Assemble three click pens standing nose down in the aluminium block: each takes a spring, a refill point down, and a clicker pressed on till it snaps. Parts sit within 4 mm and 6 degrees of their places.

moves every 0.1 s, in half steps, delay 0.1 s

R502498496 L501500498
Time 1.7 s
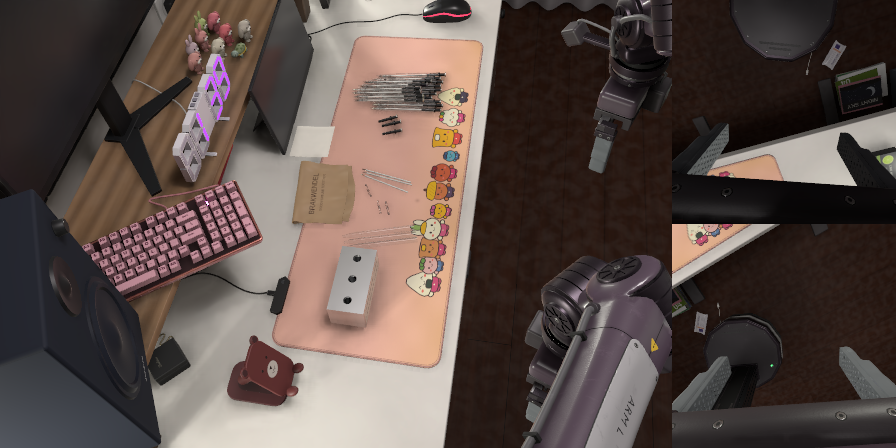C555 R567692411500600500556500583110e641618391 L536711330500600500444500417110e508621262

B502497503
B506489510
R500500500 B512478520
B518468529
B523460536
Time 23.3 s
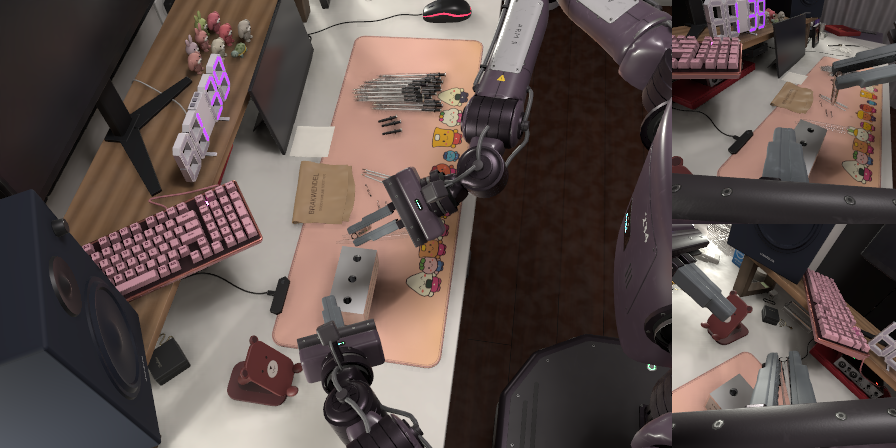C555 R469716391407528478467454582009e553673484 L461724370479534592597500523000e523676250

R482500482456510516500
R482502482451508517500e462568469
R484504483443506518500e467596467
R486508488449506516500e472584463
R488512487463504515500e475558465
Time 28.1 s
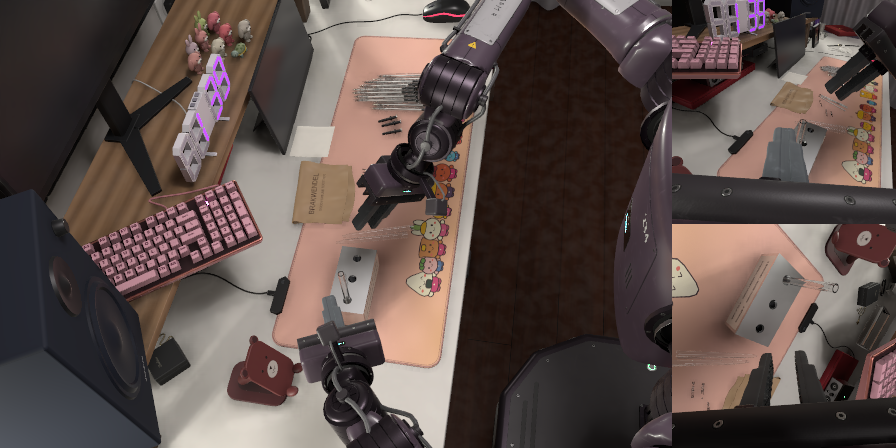C555 R474732411451586488431453445021e550661479 L461724370479534592597500523000e523676250

R505524552541432469500e480466474
R503530551534430468500e473470468
R502536548530428468500e464480461
R503540542525430468500e455486452
R504544531518434469500
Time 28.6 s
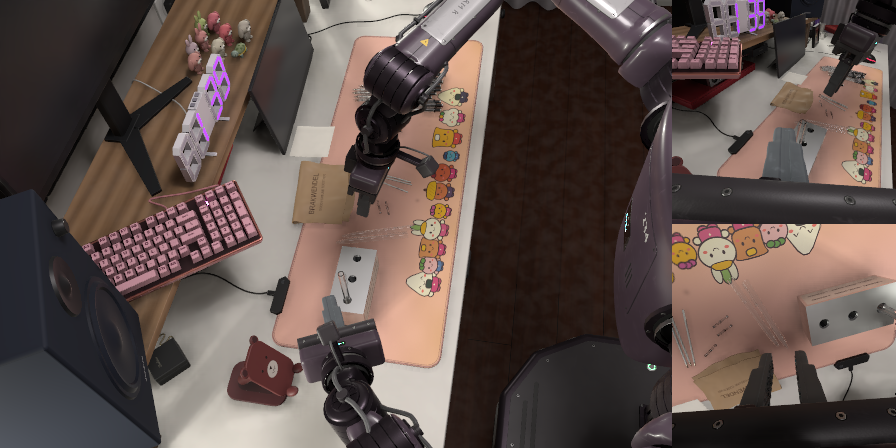C555 R474742425489599497484495401021e542653470 L461724370479534592597500523000e523676250

R502546521511446474500
R503546513506468483500
R504536506504484493500
R503516504
hold
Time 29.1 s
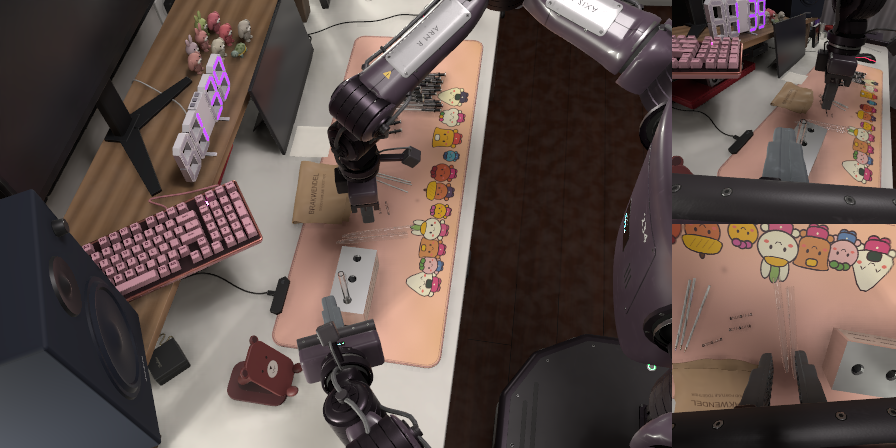C555 R474751427500600500506500400021e535656463 L461724370479534592597500523000e523676250

hold
hold
R521508502
R543518504
R560528506
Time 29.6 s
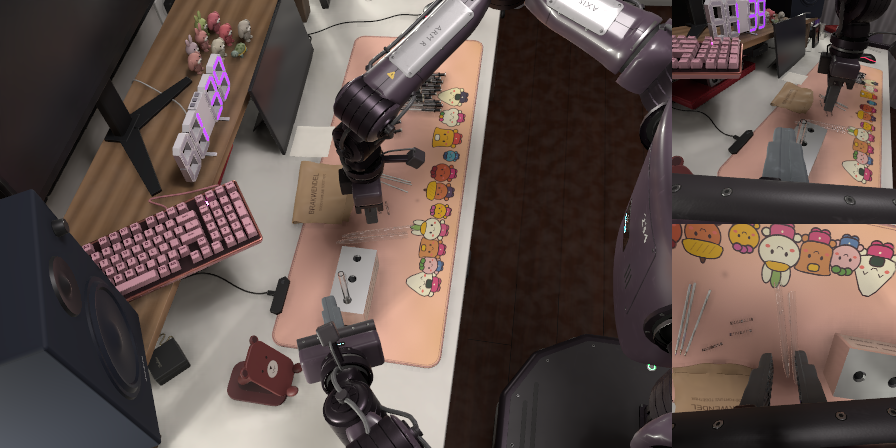C555 R479753428500600500506500400021e537657466 L461724370479534592597500523000e523676250

R569536506
R567544505500498500500
R561548504
R541544503
R521536502
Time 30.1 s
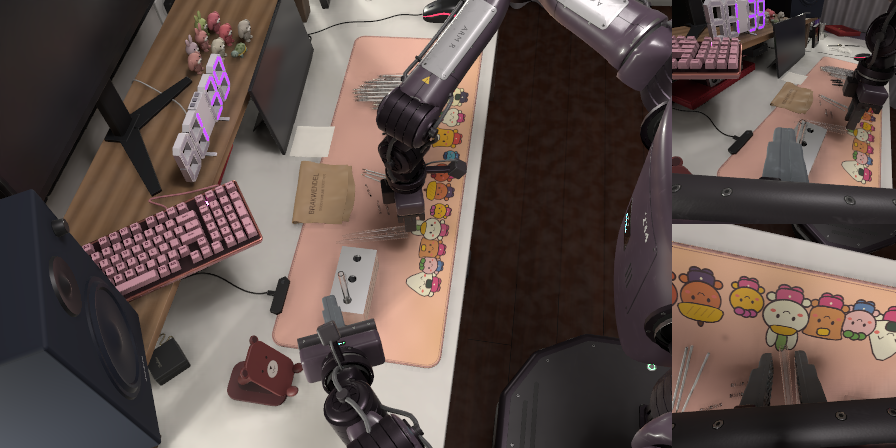C555 R495766429500600500507500400021e543662474 L461724370479534592597500523000e523676250

R509522500
hold
R494500499
R487500500
R491500500
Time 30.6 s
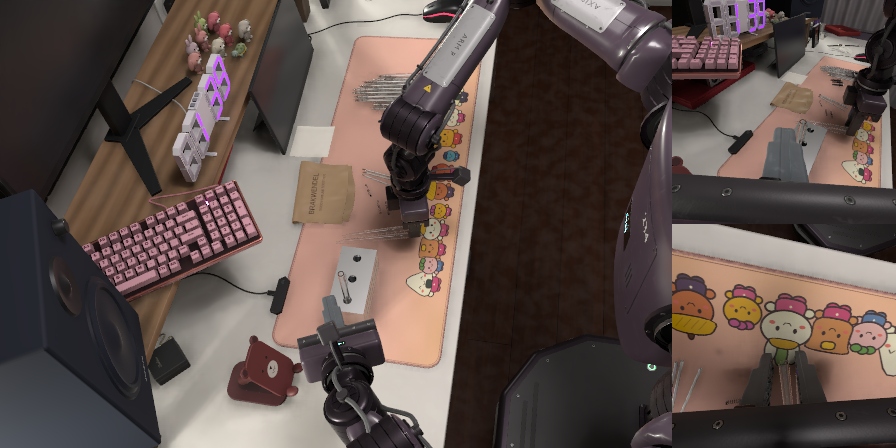C555 R493769429500600500507500400021e541664473 L461724370479534592597500523000e523676250

R498502499
R502502501
hold
R502500501500500500487
hold
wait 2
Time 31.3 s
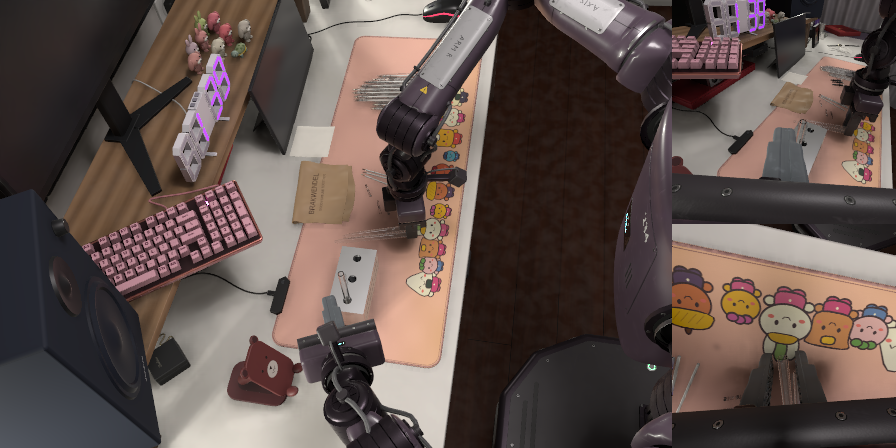C555 R493769429500600500507500400022e541664473 L461724370479534592597500523000e523676250

hold
hold
hold
hold
R502476501e503484499
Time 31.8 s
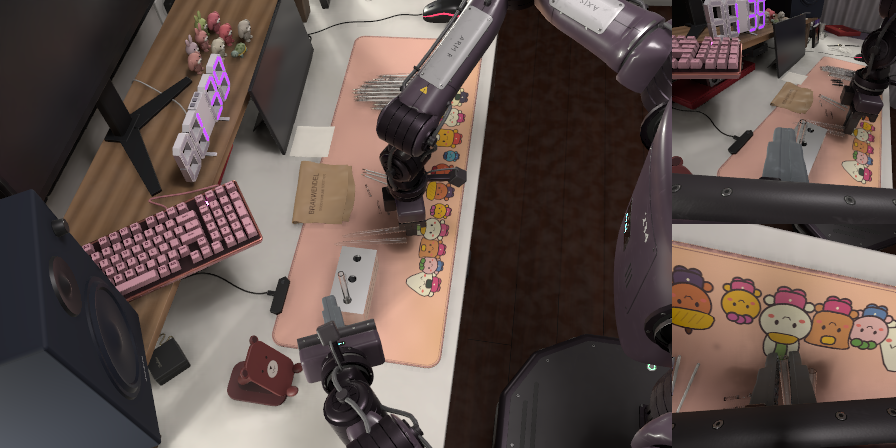C555 R493769429500600500507500400010e541664473 L461724370479534592597500523000e523676250

R503448499499502502500e511470501
R499422497498512508500
R498408495495526513500
R496406491489548521500
R492412489483564529500
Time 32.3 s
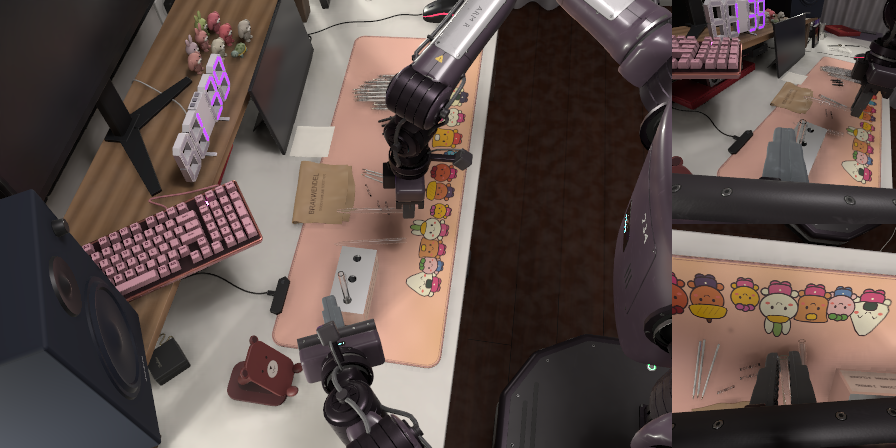C555 R492746427486599496479493402010e551656479 L461724370479534592597500523000e523676250

R488420485478570534500
R485426481472572533500e548498525
R482436477467570530500
R479444476462566530500
R476450472458564530500
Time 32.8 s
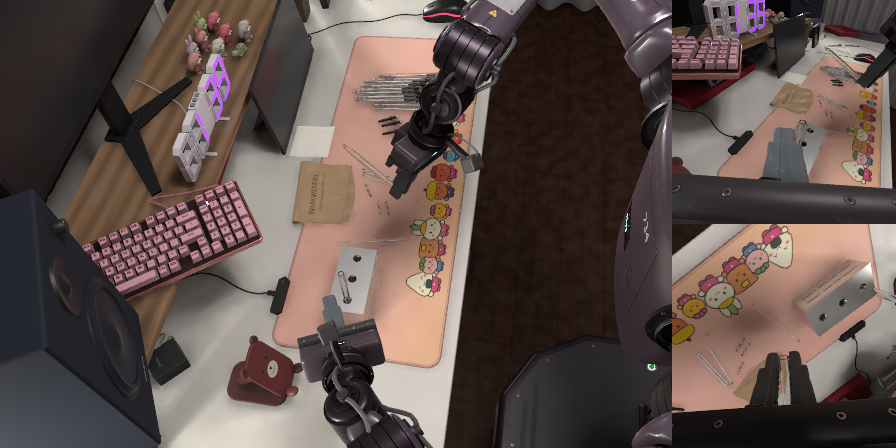C555 R487727421451586488432454443010e565657487 L461724370479534592597500523000e523676250

R475456469454562528500
R474464467448558527500
R473468466443554527500e510518507
R473474466440550525500
R474478464436548524500
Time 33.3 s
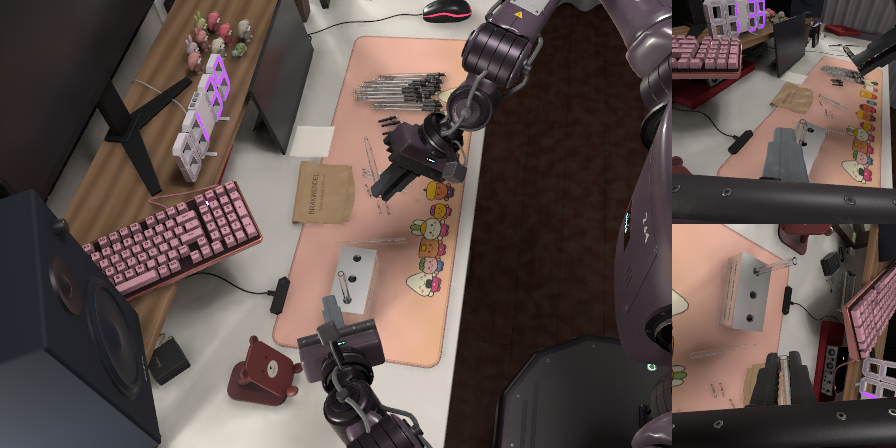C555 R479719412424563482435425515010e568663489 L461724370479534592597500523000e523676250

R472484463434542524500
R472488463432536523500e497544505
R474492467433530522500e494542504
R478494468435526521500e490560502
R480498474439520518500e490582497 Le495502502
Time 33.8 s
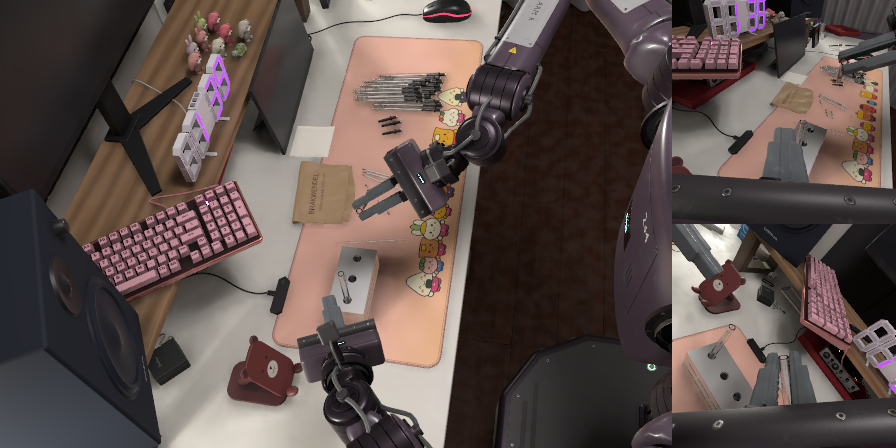C555 R471716402408533478463446575010e566675490 L461724370479534592597500523000e523676250

R482502477439514518500e489594490
R483502480439512518500e481598479
R484504483439510518500e477594470
R486506484441508519500e474580467
R489510486455504517500e475556469
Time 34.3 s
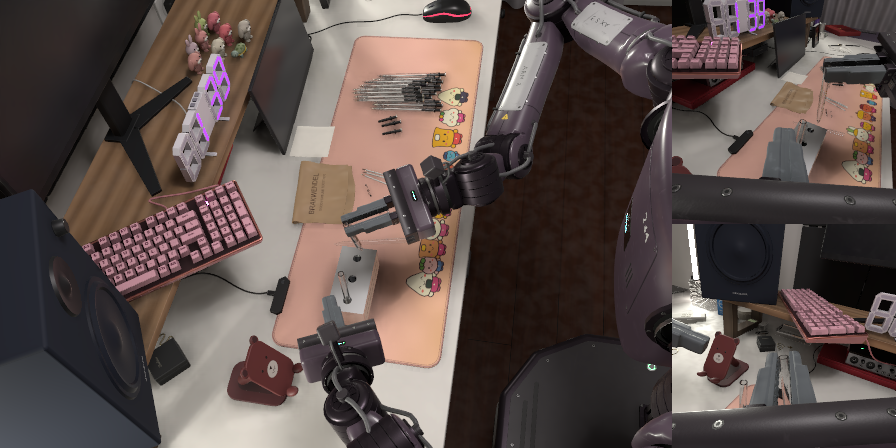C555 R466718397403508478477489597010e561699484 L461724370479534592597500523000e523676250

R493512487474502511500
R496508494488500505500
R501502498496500503500
hold
hold
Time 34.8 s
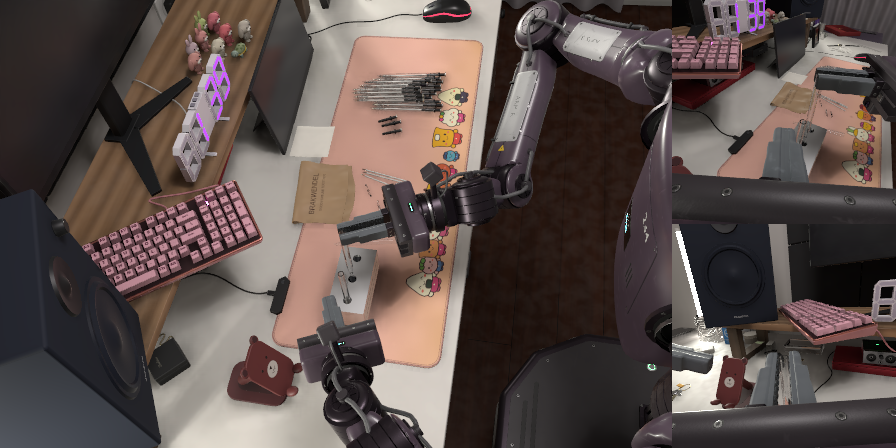C555 R465720396402500478478500598010e559704481 L461724370479534592597500523000e523676250

R503500499
hold
R503504499
R503512499
R502518501
R502522501
R503526499
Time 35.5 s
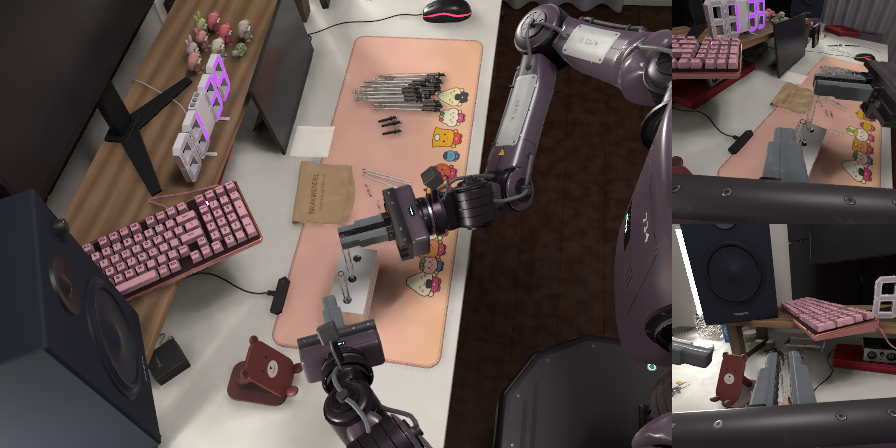C555 R465723396402500478478500598010e559706480 L461724370479534592597500523000e522676250

R502534501
R502538501
R502536501
R503526499e494506495
R503510499
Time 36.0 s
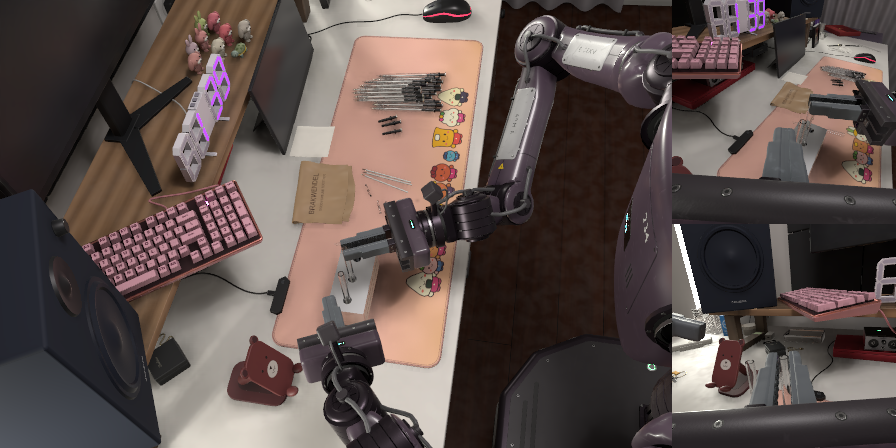C555 R465733396402500478478500598010e558710478 L461724370479534592597500523000e522676250

R502500501
hold
hold
R502498501500498500512
hold
hold
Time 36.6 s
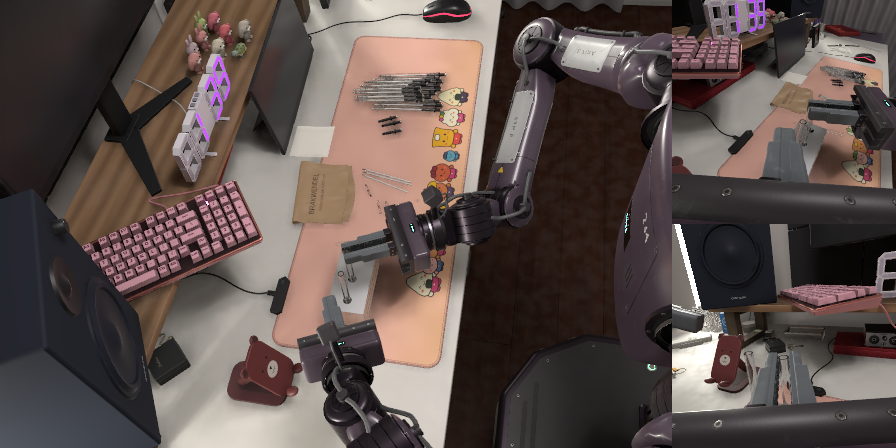C555 R465733396403500477477500597010e558710478 L461724370479534592597500523000e523676250

hold
hold
hold
R510498503505500498500
R522496505516500495500
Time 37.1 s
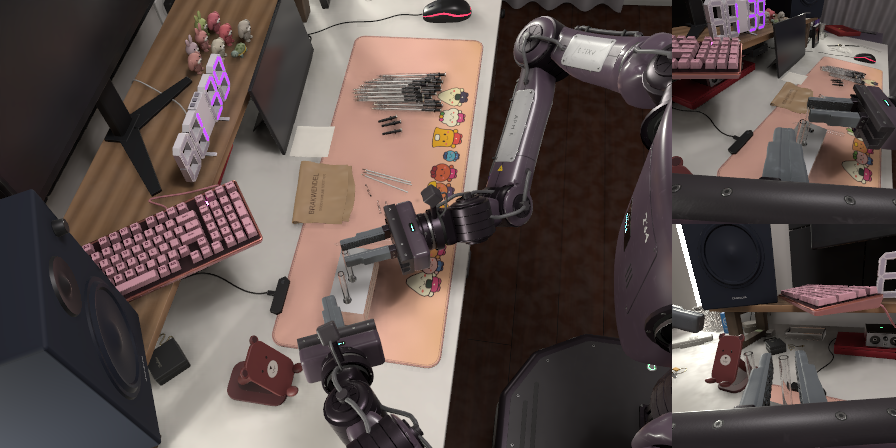C555 R466733396403501477477498597022e559709479 L461724370479534592597500523000e523676250

R528494507534498491500
R523494507555496485500
R519492507567490483500e510438530
R516492508571484480500e511428531
R515492510568482481497e510426525
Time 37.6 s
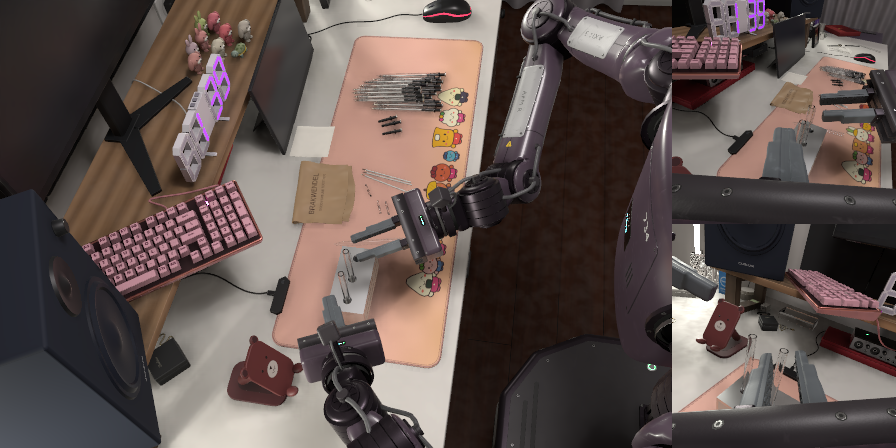C555 R471732398406527477467454582022e563696486 L461724370479534592597500523000e523676250

R514492512561480482500e507436517
R512494513556480484497e494440508
R510498516554476483497e477428497
R506498519560470479500e463430488
R505500525564464476500e463440484
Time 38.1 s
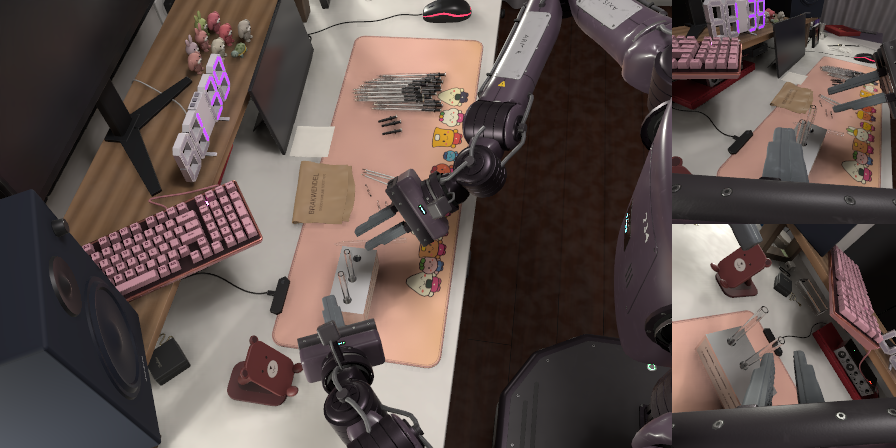C555 R473730401416550479447427542019e560678487 L461724370479534592597500523000e523676250

R505500530565458475500e463444481
R504502531564452472500e465442476
R502504530560448470500e468444475
R501510534556444470500e469456473
R498514535551440470500e471466474
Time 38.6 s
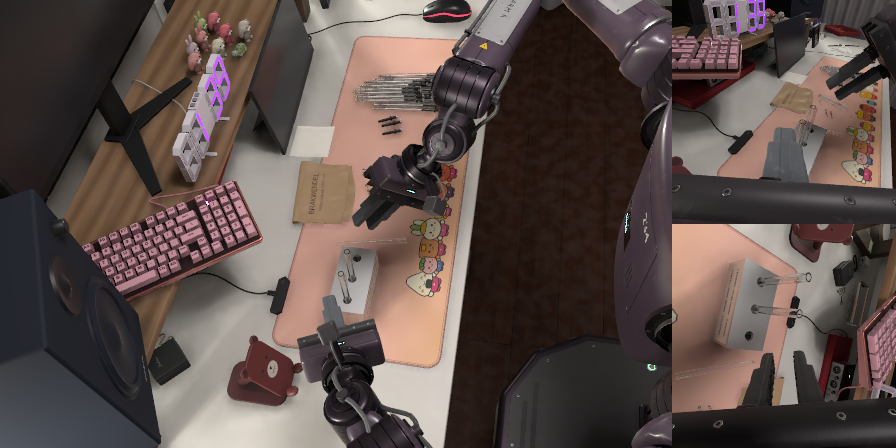C555 R473731411443581487428443462019e552663482 L461724370479534592597500523000e522675250

R498518535547436470500e468470470
R496522534541434469500e464474466
R497526532534432468500e457480458
R498536530531428466500e454484454
R497542528525428468500
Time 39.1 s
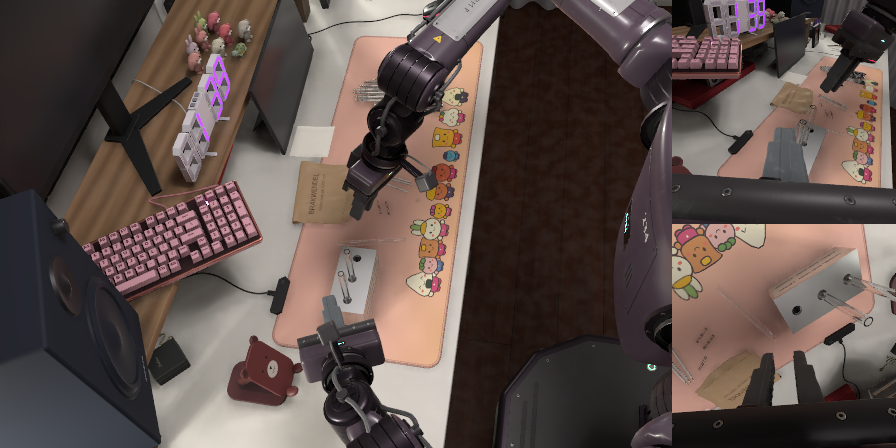C555 R472737419474596493456482412019e542656472 L461724370479534592597500523000e523676250

R498544521518434469500
R499546515514444473500
R502544510508462484500
R502538505502482492500
R503520504501494498500
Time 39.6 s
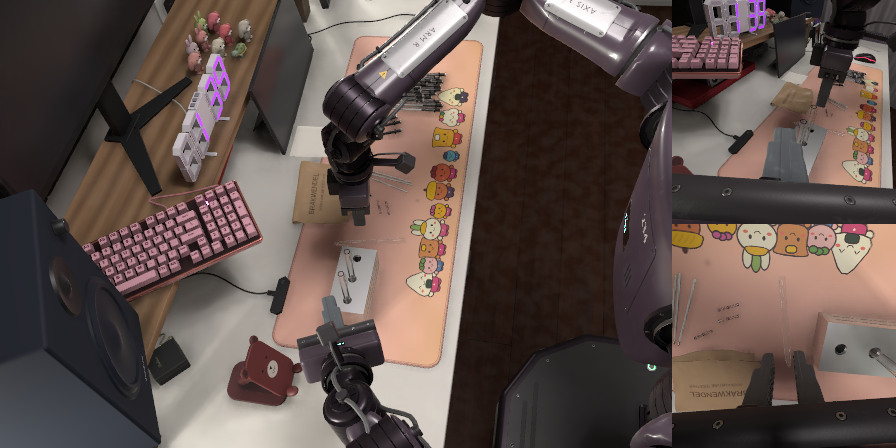C555 R471750423499600500502500400019e532658460 L461724370479534592597500523000e523676250

hold
R504498502500500500500
hold
hold
R519508498500502500500
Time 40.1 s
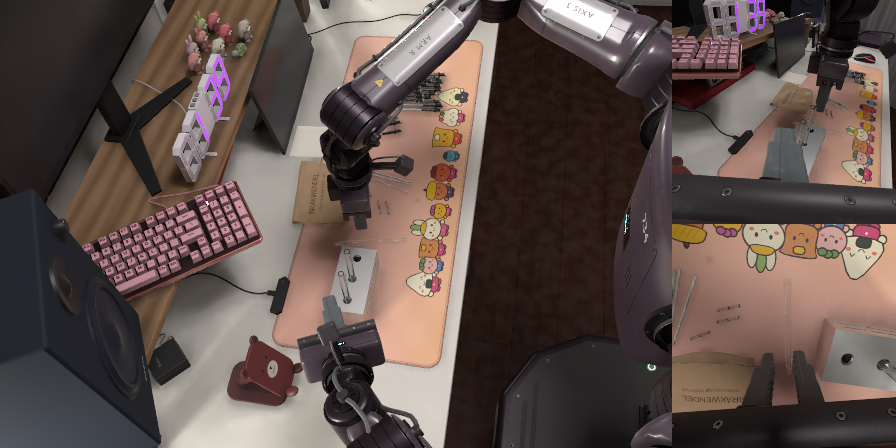C555 R471751424500600500504500400019e532658460 L461724370479534592597500523000e523676250

R538518497
R552530495500504500500
R562538493500506500500
R561546495500506500500
R552550495499506502500e511520519
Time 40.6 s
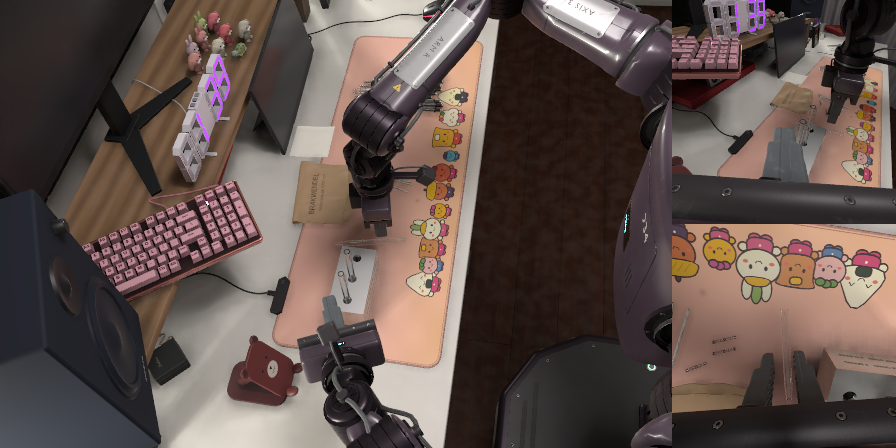C555 R483759422500600500500500400019e536663467 L461724370479534592597500523000e523676250

R536544496
R519534498
R507520499
R502508501
hold
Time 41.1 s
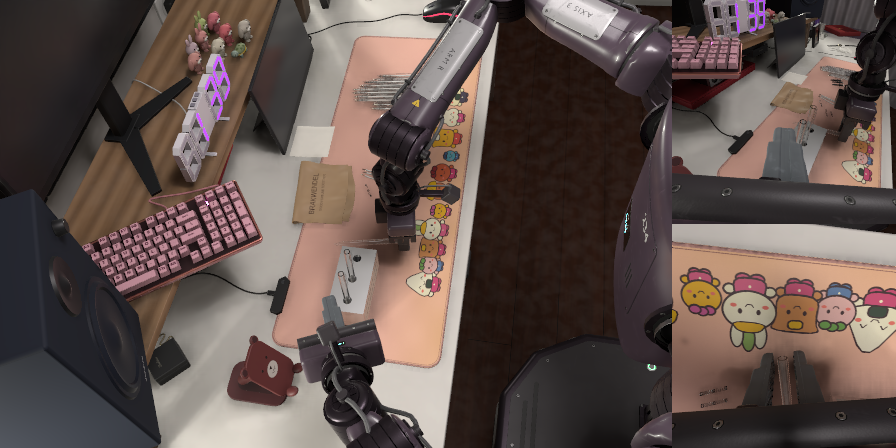C555 R489769421500600500498500400019e536666469 L461724370479534592597500523000e523676250

hold
R502500501500500500490
hold
hold
hold
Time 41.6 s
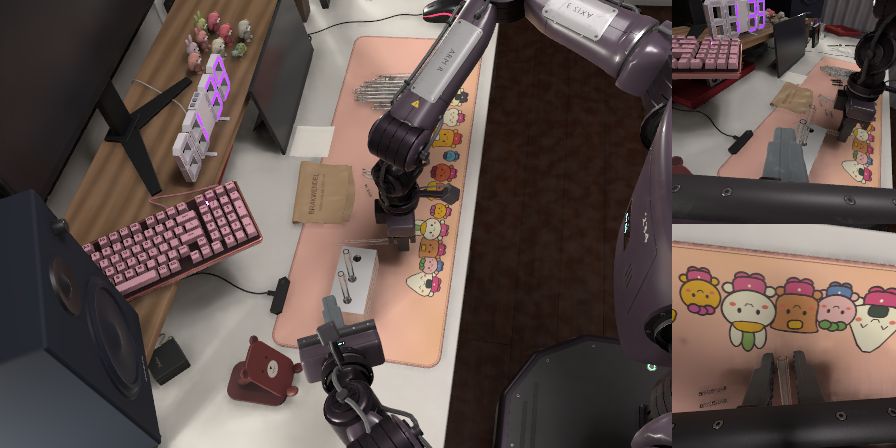C555 R489769421500600500498500400010e536666469 L461724370479534592597500523000e523676250

hold
hold
R502500501500500500497
R502500501500500500507
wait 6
R502474501
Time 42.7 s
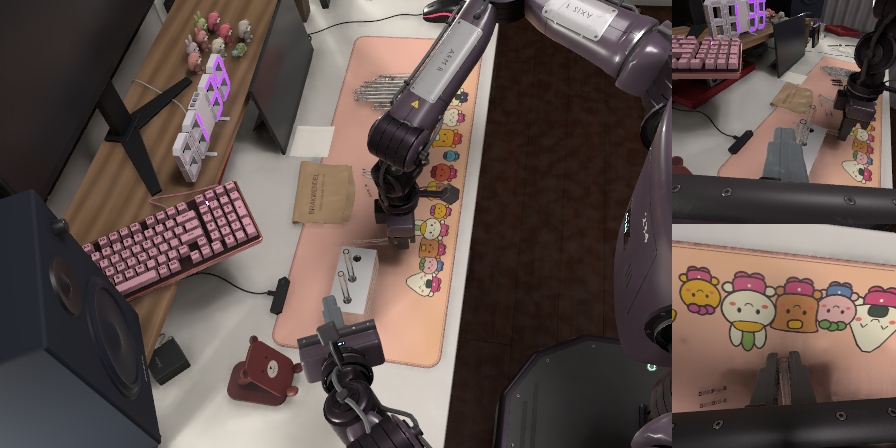C555 R489769421500600500498500400010e536666468 L461724370479534592597500523000e523676250

R502444501499504502500
R500416500498516508500
R499400497494532517500
R496400494486554527500
R492406494481570533500e558482541
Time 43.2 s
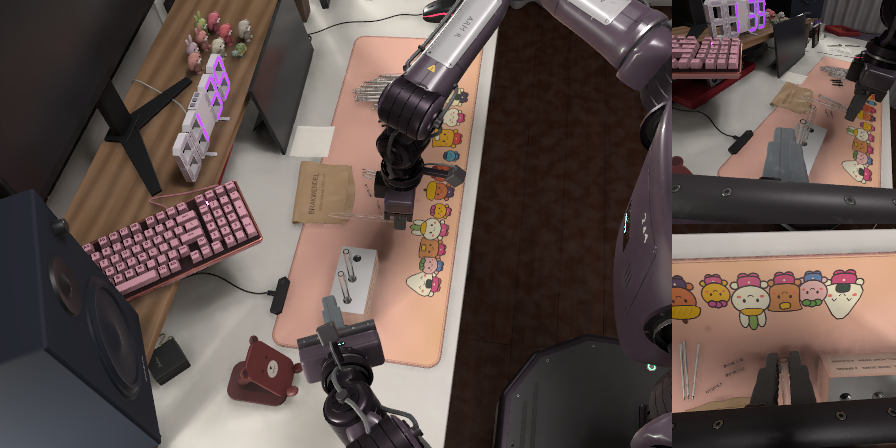C555 R489746421486599496473493404010e546659476 L461724370479534592597500523000e523676250

R488416492474574534500e559490539
R486426488467572535500e556500535
R484436487462572535500e549512532
R482444486457570532500e541518525
R480452485450566531500
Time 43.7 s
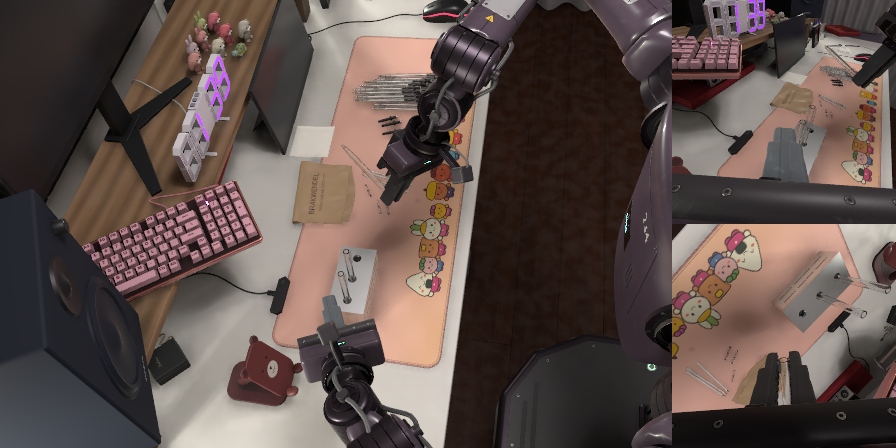C555 R484727418450586488428451451010e561659486 L461724370479534592597500523000e523676250

R479458485446562531500
R478466482441556528500
R476472481436552528500
R476478481432550528500
R476484481430544527500e524542515
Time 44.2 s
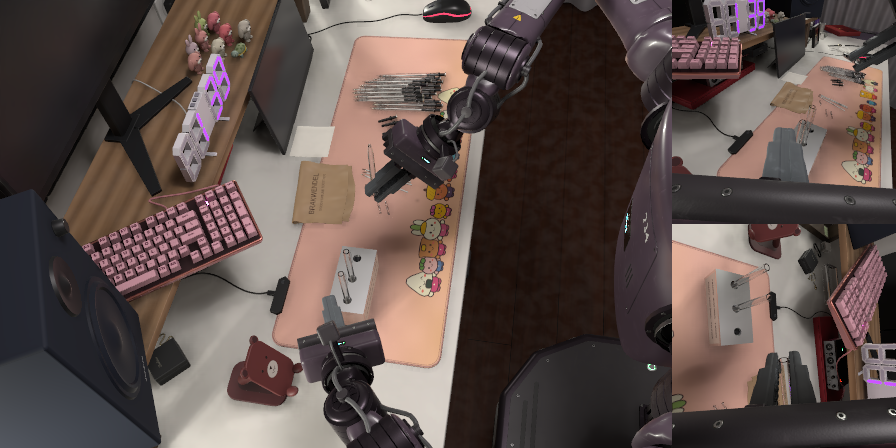C555 R476717412419555481442427537010e570669491 L461724370479534592597500523000e523676250

R478490482431536525500e523540512
R480492483432530523500
R481496484433524522500e510558503
R482500486433518522500e502574496
R485502490431514521500e488576489
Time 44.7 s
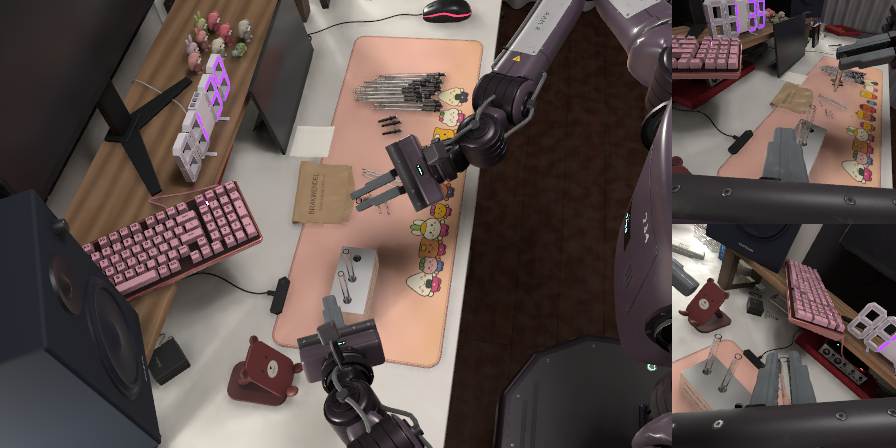C555 R471717408406526478468457584010e574684492 L461724370479534592597500523000e523676250

R486504493430512523500
R488510492437508522500
R493514492456504516500
R495514493475502510500
R498508495488500505500
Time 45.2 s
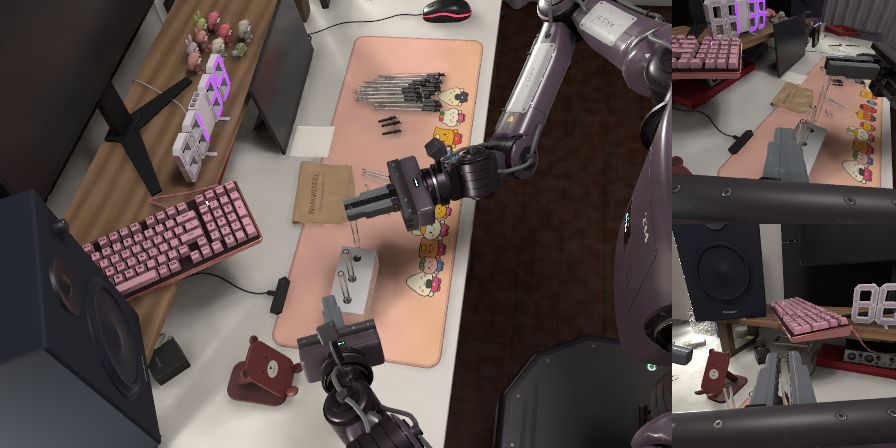C555 R467719406403501478478499597010e568698487 L461724370479534592597500523000e522676250

hold
hold
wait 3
R501498498
hold
hold
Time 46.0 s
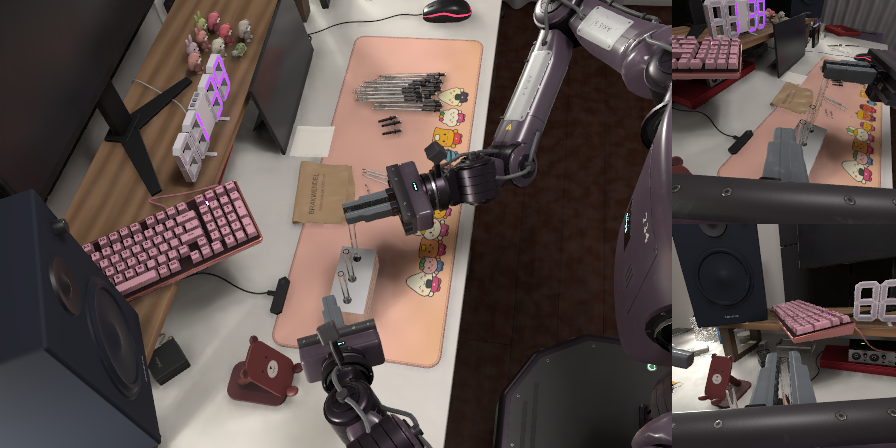C555 R467720406403500478478500597010e567699487 L461724370479534592597500523000e523676250

R502508501
R504516502
R504522502
R502524501
R503530499e488510492
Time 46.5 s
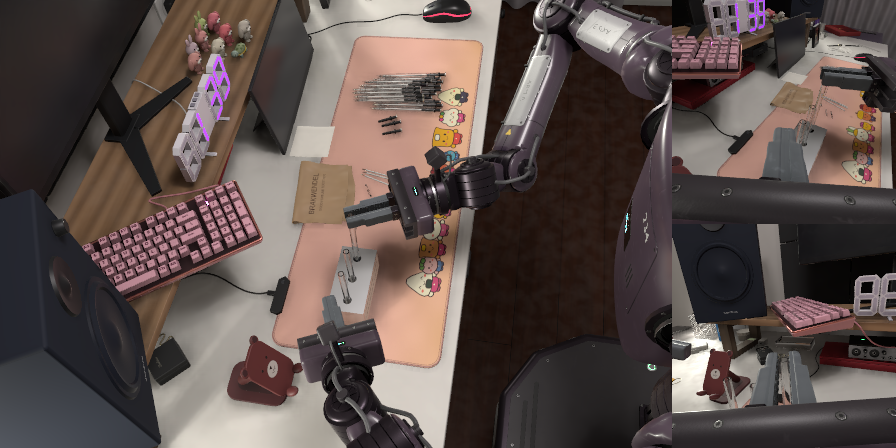C555 R467724406403500477477500597010e567701486 L461724370479534592597500523000e523676250

R503538499
R502536501
R502532501
R503518499
hold
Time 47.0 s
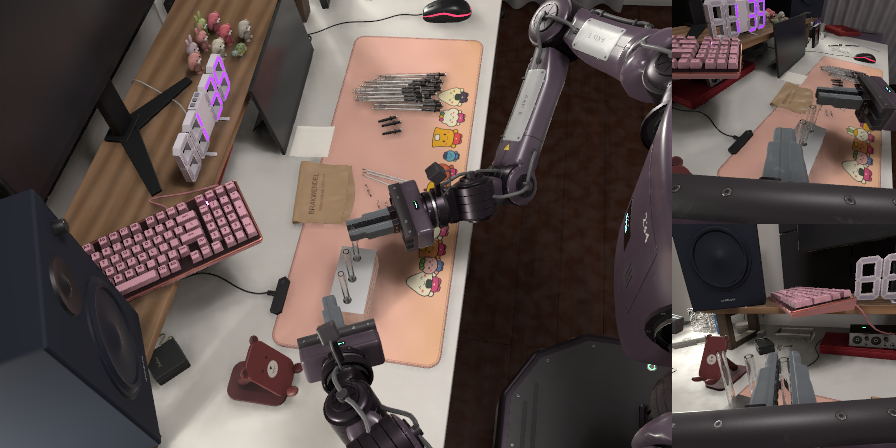C555 R467733406403500477477500597010e565705484 L461724370479534592597500523000e523676250

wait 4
R503498504
hold
hold
R502498501500500500512
hold
hold
hold
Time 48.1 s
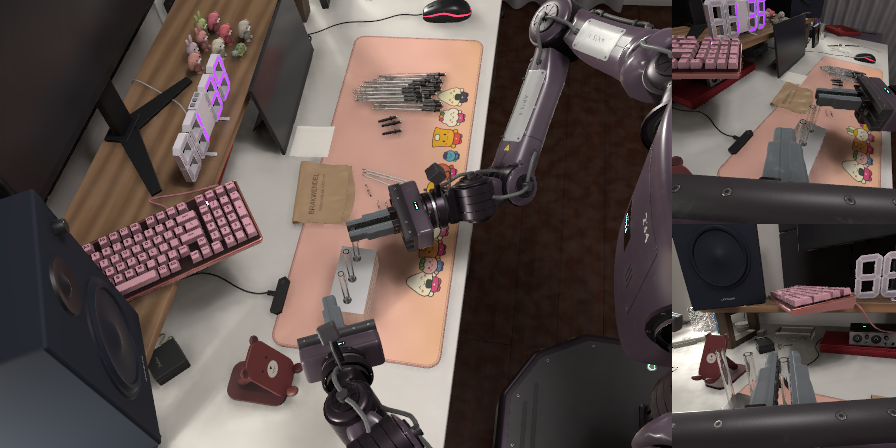C555 R467733406403500477477500597015e566705484 L461724370479534592597500523000e523676250

hold
hold
R506498501503500499500
R516496504510500494500
R528494507520500488500
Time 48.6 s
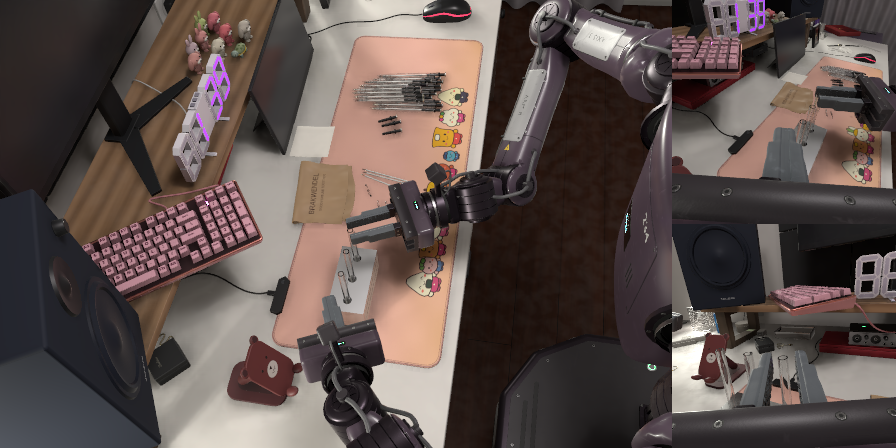C555 R468733406403502477477499597022e567703485 L461724370479534592597500523000e523676250

R530492511539496477500
R525490513552492468488e535422533
R519490516550488469500e529420526
R515492519543486473500e523432516
R514494521541486474500e510440507
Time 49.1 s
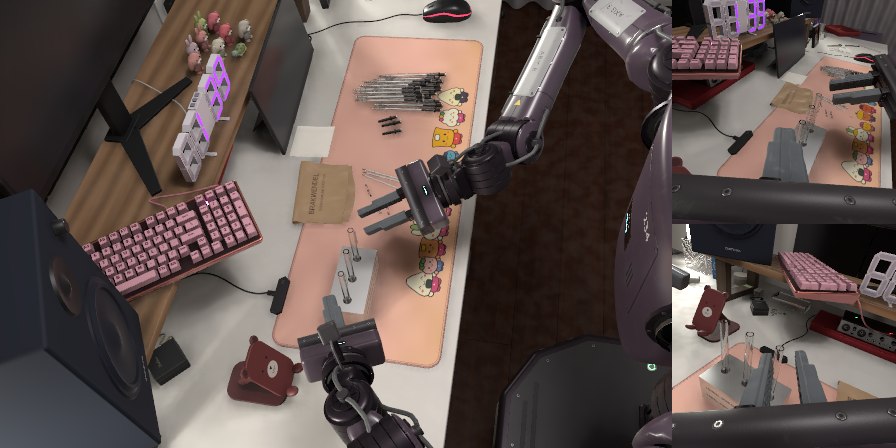C555 R474731410408533478467468589016e576686492 L461724370479534592597500523000e522676250

R511496526542484470500e490438502
R509500534544480466500e476436494
R507502544545476465500e466442492
R505508556550468460500e466446487
R504514567552460455500e455454482
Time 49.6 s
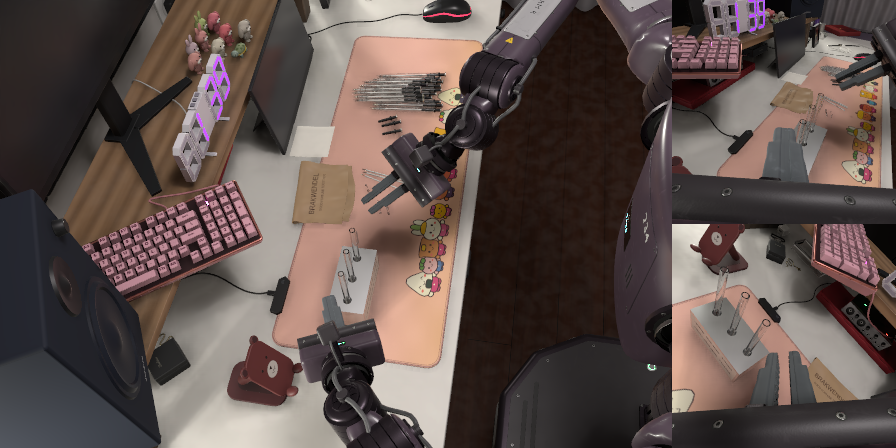C555 R476731421430569483435448556010e572670492 L461724370479534592597500523000e523676250

R502526575551454450500e447460477
R499540576544450449500e435466469
R497556572538446448500e423466458
R498572569532444447500e408472444
R499584555525448452500
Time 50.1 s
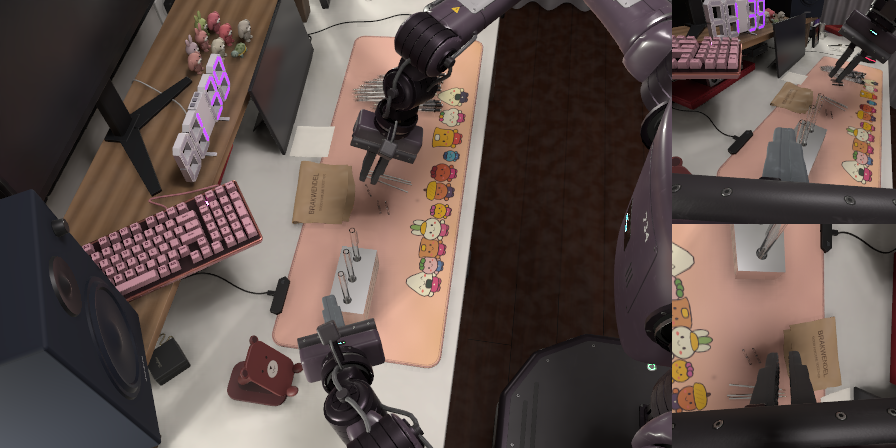C555 R475742440472596493404472503010e554660482 L461724370479534592597500523000e523676250

R499590538517454457500
R501578521510470471500
R503558508505488491500
R505532503
R504510502500500500500
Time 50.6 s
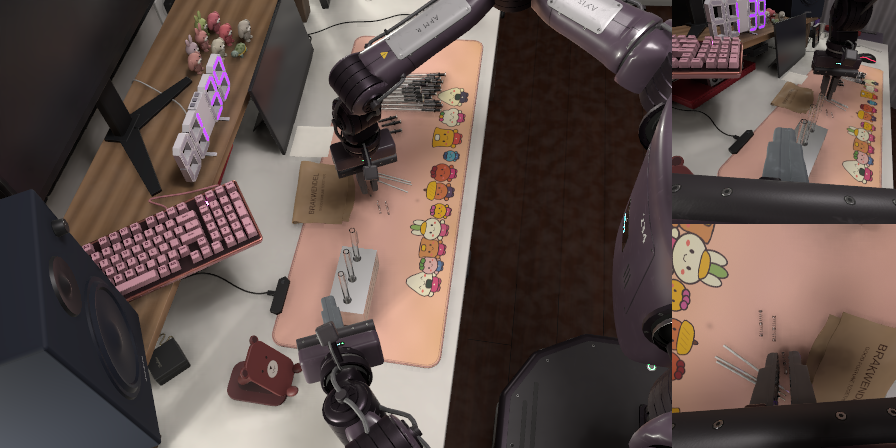C555 R475762448500600500404500473010e540665472 L461724370479534592597500523000e523676250

R502500501500500500500
hold
hold
R500508504500498500500
R499518511500496500500
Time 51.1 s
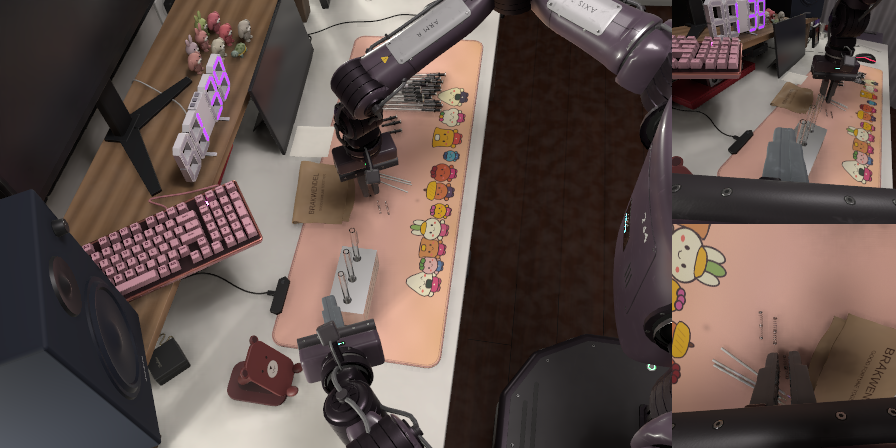C555 R475763448500600500404500472010e540666472 L461724370479534592597500523000e523676250

R499526511
R499526506
R502518501
R503506499
hold
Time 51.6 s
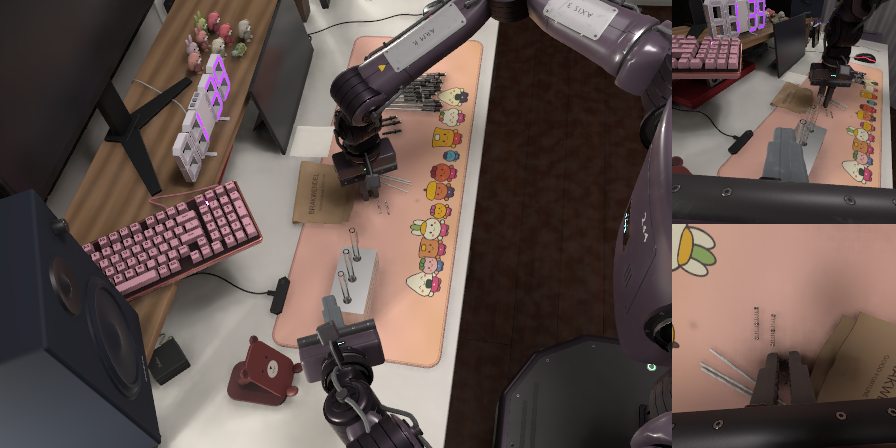C555 R474769450500600500404501471010e539669472 L461724370479534592597500523000e523676250

R503500499499500502490
R502500501
hold
hold
hold
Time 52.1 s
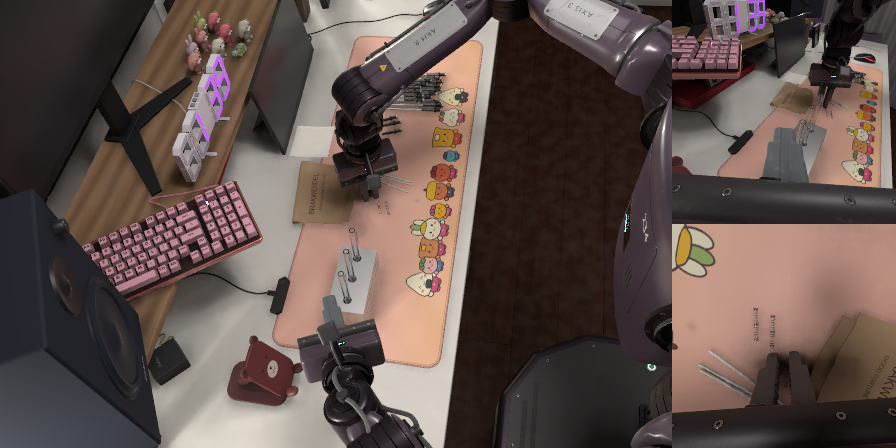C555 R474769450500600500404500471005e539669472 L461724370479534592597500523000e523676250

hold
hold
hold
R501472498
R502442496499502502500
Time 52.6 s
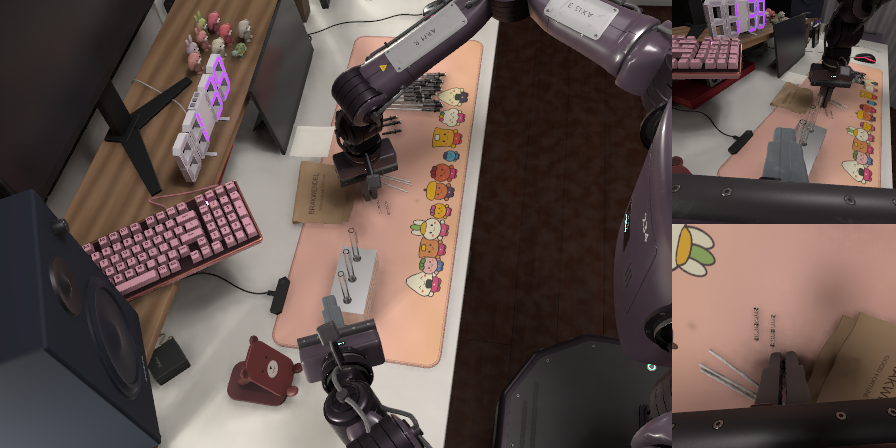C555 R474767449500600500404500471004e539668472 L461724370479534592597500523000e523676250

R501412489496514512500e530460520
R500392482492528525500e555458537
R497384467484544539500
R494390450474556550500
R492404433465558554500
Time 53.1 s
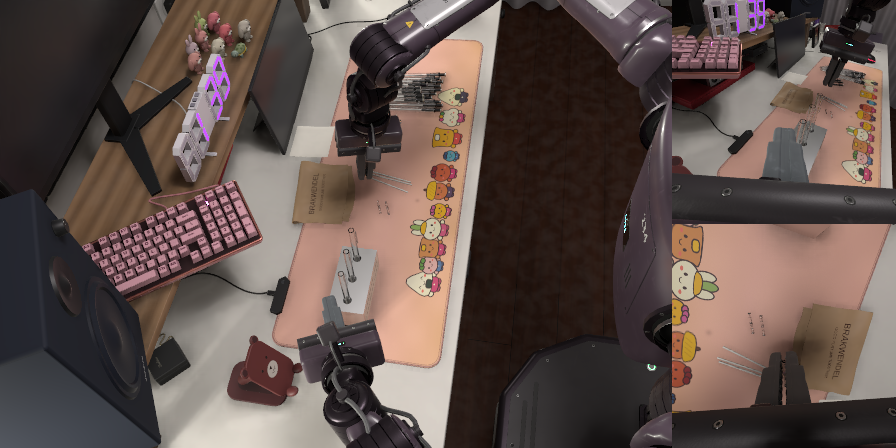C555 R473741443475597494403475499004e557661484 L461724370479534592597500523000e523676250

R487420419457556552500
R483436406451554551500
R482450399447550551500e513522509
R482464390440542550500
R484474391438534547500
